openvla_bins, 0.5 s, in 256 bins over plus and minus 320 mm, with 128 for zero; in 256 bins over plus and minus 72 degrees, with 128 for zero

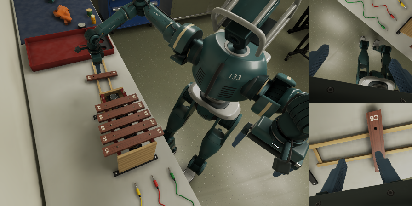R -327 -203 1214, -9 59 80, -36 -77 52, 52. L 269 142 560, -10 59 80, -76 -57 32, 110. Base. Camera 1029, 10 -59 -80

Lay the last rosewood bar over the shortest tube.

119 131 158 128 129 130 121 128 128 128 128 128 128 255 128 128 128
